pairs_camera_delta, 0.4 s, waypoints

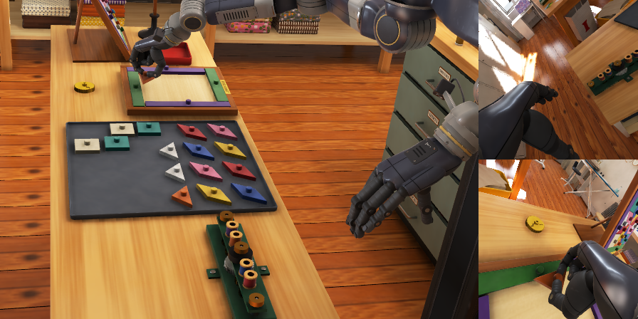R -248 -221 1938, -15 85 51, -85 -37 37, 3, tips 17 34 106, 19 58 108, 6 45 65, -10 42 59, -21 41 53. L 222 87 1071, -10 87 49, 97 -3 25, 96, tips 15 12 123, 21 -106 124, 4 -106 125, -13 -107 122, -28 -104 102. Base. Camera 827, 10 -87 -49

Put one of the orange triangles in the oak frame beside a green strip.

R: position x=+0 y=+6 z=+7 rotation rx=+0.1 ry=+0.1 rz=+0.0 grip=-3 thumb thumb_x=+1 thumb_y=+3 thumb_z=-1 index index_x=+1 index_y=-4 index_z=-2 middle middle_x=+0 middle_y=+0 middle_z=+0 ring ring_x=+0 ring_y=+0 ring_z=+1 little little_x=+1 little_y=-1 little_z=+1 | L: position x=+0 y=+0 z=+0 | base forward=+0 left=+0 turn_left=+0.0
